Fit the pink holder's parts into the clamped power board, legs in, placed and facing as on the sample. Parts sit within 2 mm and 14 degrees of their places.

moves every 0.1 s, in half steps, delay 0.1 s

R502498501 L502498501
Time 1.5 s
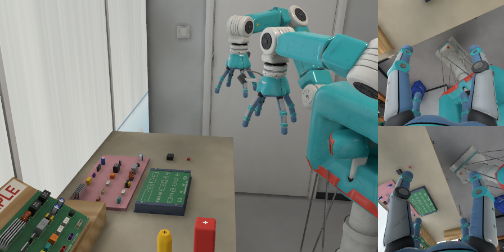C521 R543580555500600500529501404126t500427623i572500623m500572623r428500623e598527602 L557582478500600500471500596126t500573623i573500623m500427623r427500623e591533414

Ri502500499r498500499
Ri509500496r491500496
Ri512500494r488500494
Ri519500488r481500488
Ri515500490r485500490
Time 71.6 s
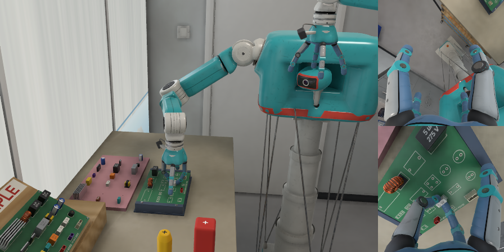C521 R489655522499600500600501490008t500490624i589500615m500511625r411500614e487598594 L593552505500600500402500520126t500573623i573500623m500427623r427500623e664512500

Rt500497499m500504499
Rt500497500m500504500
Ri504500497m500502499r496500498
Rt500499500i506500496r495500496
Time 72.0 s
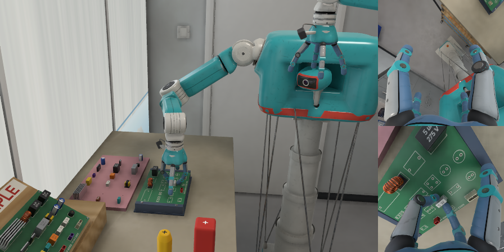C521 R489655522499600500600501490015t500486624i589500614m500514624r411500614e487598594 L593552505500600500402500520126t500573623i573500623m500427623r427500623e664512500

R499496502t500497499i506500495m500502499r495500496
R497484503t500497499m500503500r497500497
R493472508500498500500i503500498r498500498
R478466528500494500500r498500498e487482525
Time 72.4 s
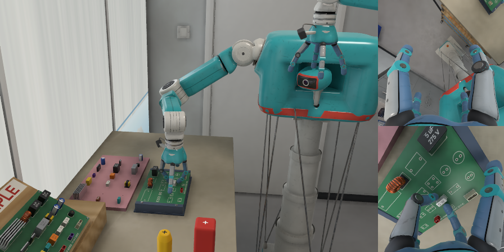C521 R488653522499600500600501490019t500484623i594500610m500516623r408500612e487597595 L593552505500600500402500520126t500573623i573500623m500427623r427500623e664512500

R457468551501488498500
R438478570501484498500r498500498
R426484583500480500500r497500497
R421492589500478500500
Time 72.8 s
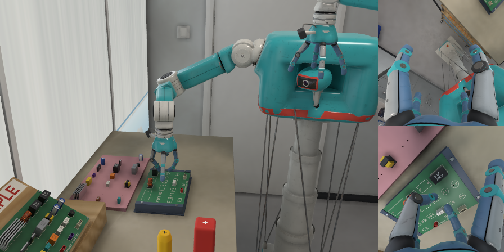C521 R478648534499600501600501500021t500483623i596500609m500517623r410500614e483590604 L593552505500600500402500520126t500573623i573500623m500427623r427500623e664512500

R421498589500480500500
R421506589500480500500
R424512586500480500500
R435518573500482500500e511490537
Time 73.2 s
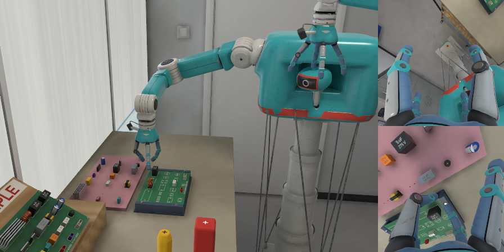C521 R461648554500600500599500516021t500483623i596500609m500517623r410500614e483580620 L593552505500600500402500520126t500573623i573500623m500427623r427500623e664512500

R449522557500486500500e509502522
R469526536502492501500e507506511
R485526518502496501500e504514499
R496514505
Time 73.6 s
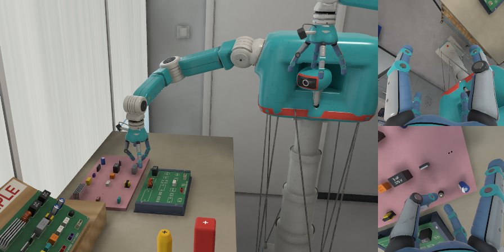C521 R452653564500600501597500524021t500483623i596500609m500517623r410500614e484579625 L593552505500600500402500520126t500573623i573500623m500427623r427500623e664512500

hold
hold
hold
hold
R500508500
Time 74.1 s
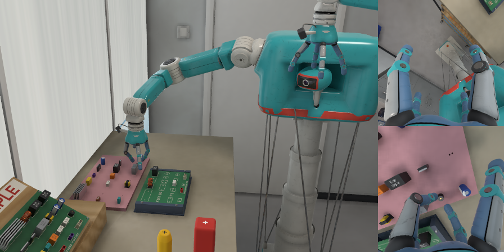C521 R452655564500600501597500525021t500483623i596500609m500517623r410500614e485580625 L593552505500600500402500520126t500573623i573500623m500427623r427500623e664512500

R503518499t500504500m500495500r494500495
R503518499497500501500t500505500m500494500
R502512501
R499506502t500505500m500494499
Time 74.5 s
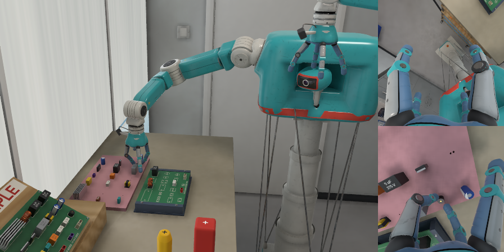C521 R452658564500600501597500525015t500486623i596500609m500515624r407500612e485582625 L593552505500600500402500520126t500573623i573500623m500427623r427500623e664512500

Rt500501500r498500498
R500500500t500502498i498500501m500495497r500500499
Rt500502498i497500503m500495497r501500501
Ri495500504r502500501
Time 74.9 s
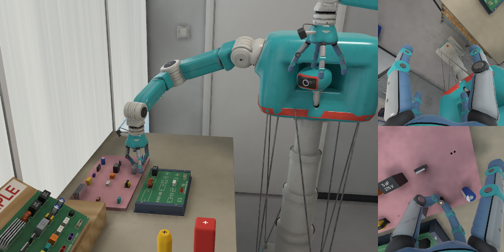C521 R452659564499600500597501525011t500487623i595500609m500512624r405500610e485583625 L593552505500600500402500520126t500573623i573500623m500427623r427500623e664512500

Rr501500501
hold
Ri497500502r503500502
R500496500m500497499r501500501
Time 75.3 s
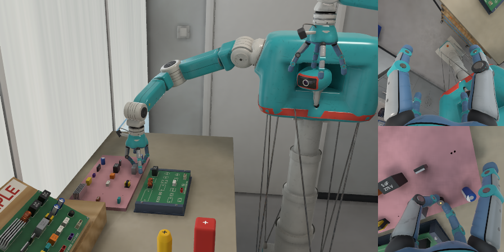C521 R452659564499600500597501525011t500487623i591500613m500511623r407500612e485583624 L593552505500600500402500520126t500573623i573500623m500427623r427500623e664512500

R500488500
R502478501i499500501r501500501
R512466496m500496498r501500500
R525458487
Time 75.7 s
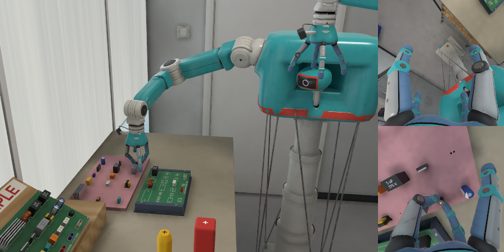C521 R452656564499600500597501525011t500487623i589500614m500512623r409500613e485582625 L593552505500600500402500520126t500573623i573500623m500427623r427500623e664512500

R550460471
R572466455
R588474445501500498500
R593482443
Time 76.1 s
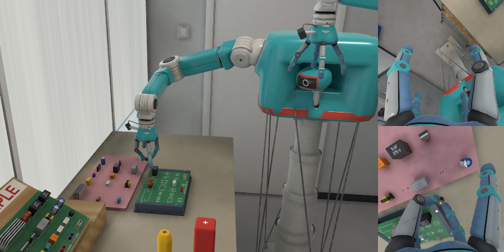C521 R464649556499600500597501525011t500487623i589500615m500512623r413500616e484578625 L593552505500600500402500520126t500573623i573500623m500427623r427500623e664512500

R593490443
R590496446
R577504454e504540457
R561512464e508542463
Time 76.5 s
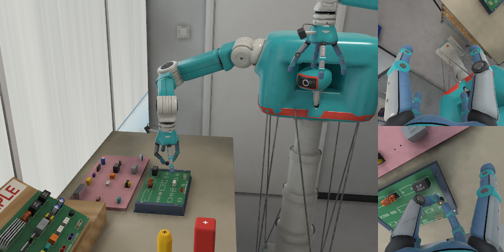C521 R484647544499600500597500525011t500487623i589500615m500512623r413500616e483583617 L593552505500600500402500520126t500573623i573500623m500427623r427500623e664512500

R537520479501500498500
R518520491
R507512498
hold
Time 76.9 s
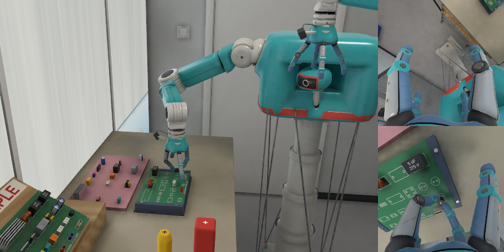C521 R491652539500600501597500525011t500487623i589500615m500512623r413500616e484590611 L593552505500600500402500520126t500573623i573500623m500427623r427500623e664512500

hold
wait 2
R499500502500502500500
R501504503501502498500
hold
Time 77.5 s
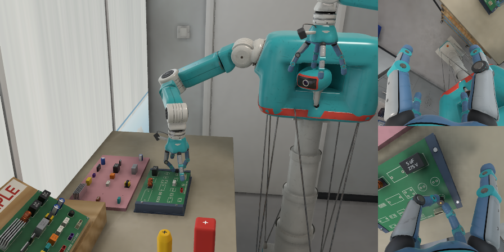C521 R491652540500600501597500524011t500487623i589500615m500512623r413500616e485590611 L593552505500600500402500520126t500573623i573500623m500427623r427500623e664512500

R502502501
R500504500
R499506502
R499504502
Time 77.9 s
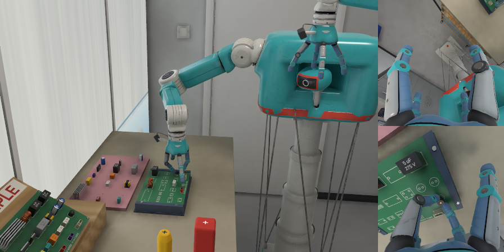C521 R491653540501600501597499524011t500487623i589500615m500512623r413500616e485591611 L593552505500600500402500520126t500573623i573500623m500427623r427500623e664512500

hold
hold
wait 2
R502500501498500499500t500502499m500498499r498500498
R501502503496500501500t500499500m500499500r499500500
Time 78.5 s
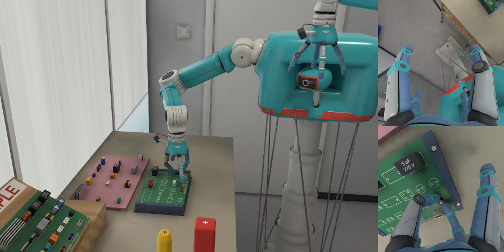C521 R491654540501600501597499524011t500487623i589500615m500512623r413500616e485591611 L593552505500600500402500520126t500573623i573500623m500427623r427500623e664512500

Rt500498500m500502500
Rt500497500m500503500r499500499
hold
Rt500499500i502500499r498500499
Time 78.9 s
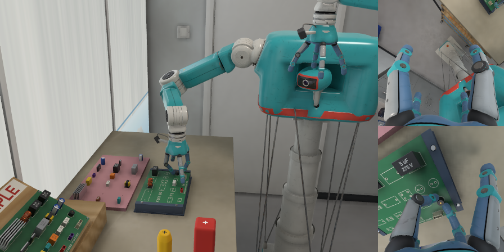C521 R491655540501600499597499524015t500485623i589500615m500514623r413500616e485591612 L593552505500600500402500520126t500573623i573500623m500427623r427500623e664512500

R500498500i505500496m500502500r494500496
Ri505500496m500501500r493500495
R499496502i504500497r494500495
R497484503
R489472507t500503500i504500496m500498500r497500497
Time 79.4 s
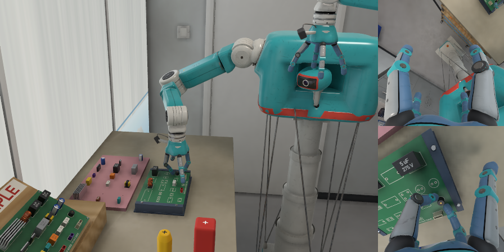C521 R491655540501600499597499524018t500484623i592500612m500515623r407500611e485591612 L593552505500600500402500520126t500573623i573500623m500427623r427500623e664512500

R467470523500504500500t500503499i502500498m500495498r499500499
R444474540498510499500t500502500i502500498m500498500r499500499
R421476553498512499500t500502499i500500501m500496498r501500500
R407480562498514499500t500499501i501500499m500501501r499500499
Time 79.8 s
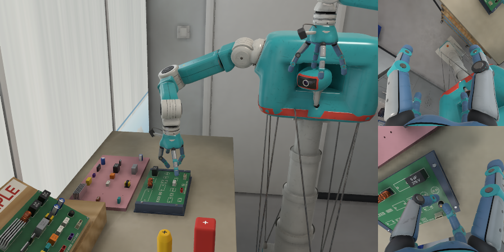C521 R484649544501600499598500521012t500487622i595500609m500512622r405500609e484585617 L593552505500600500402500520126t500573623i573500623m500427623r427500623e664512500

R402484566497514501500t500500501
R398488569497516501500
R398492569497516501500
R397494567497514501500i502500498e509492524
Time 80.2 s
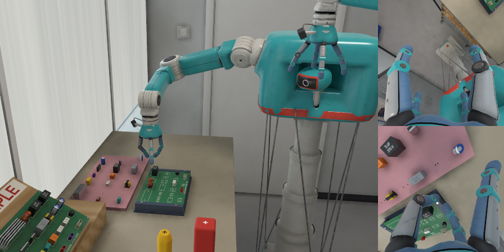C521 R463646558501600497600500510013t500487623i594500611m500513623r404500608e485577628 L593552505500600500402500520126t500573623i573500623m500427623r427500623e664512500

R399498567497514501500e506502513
R401502568497516501500i502500498
R404504565499514502500
R411508558499512502500i502500498
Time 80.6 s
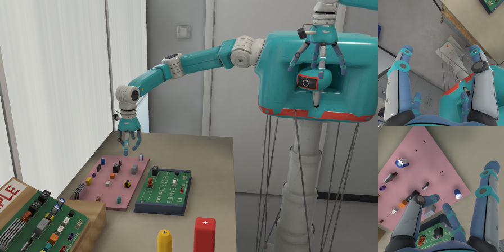C521 R441646573500600494600500498013t500487623i593500611m500513623r404500608e486577631 L593552505500600500402500520126t500573623i573500623m500427623r427500623e664512500

R430516544499510502500i502500498
R454522531499508502500
R477516519i502500498
Ri502500498
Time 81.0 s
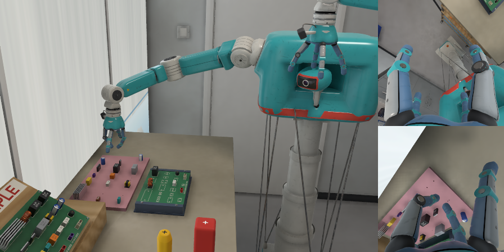C521 R426650583500600494600500491013t500487623i592500613m500513623r404500608e484578626 L593552505500600500402500520126t500573623i573500623m500427623r427500623e664512500

R499498502
hold
Ri504500497 B501500500
B509500500
